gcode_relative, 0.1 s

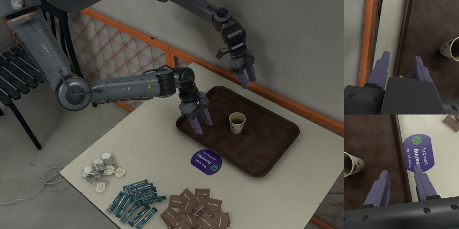R 406 94 874, 43 5 -90, 10 -100 -1, 44. L 376 383 874, 43 4 -90, 11 -99 0, 44. Base. Camera 985 -500 1879, -52 41 -75, 68 73 -7

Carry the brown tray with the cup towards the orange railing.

M2
